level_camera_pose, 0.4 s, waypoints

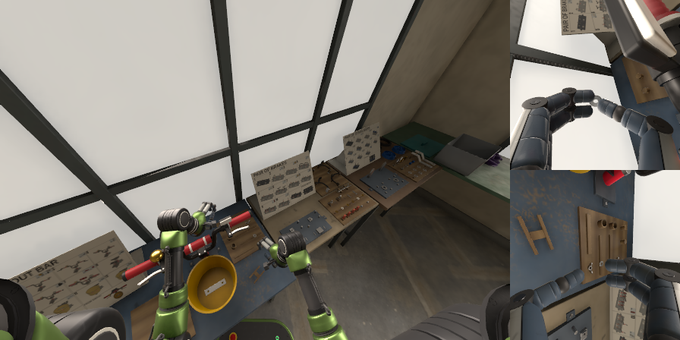R 36 804 305, -54 71 44, -42 -69 60, 26, tips 0 -22 130, 12 21 131, -12 21 131. L -188 668 426, 31 50 81, 4 85 -53, 4, tips 0 12 129, 12 -9 131, -12 -9 131. Base. Camera 1703, 0 69 72, 100 0 0
R509701326446571544458431560026t500500500i500500500m500500500 L453667357531550581504585447004t500500500i500500500m500500500 B500500500

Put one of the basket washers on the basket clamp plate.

R509708336465580550510451586026m500501500 L451667333536565567442572462000t500497498i500502499m500502499
